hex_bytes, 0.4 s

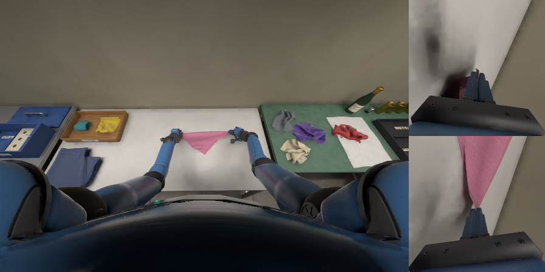R 201 896 553, -44 66 61, -51 -74 44, 2. L -191 897 553, 11 67 74, -4 -74 67, 6. Base. Head 0 60. Camera 946, 0 87 50, 100 0 0

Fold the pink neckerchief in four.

800800800800800800FFF80E7FB80B80D8017FDE64800800800800800
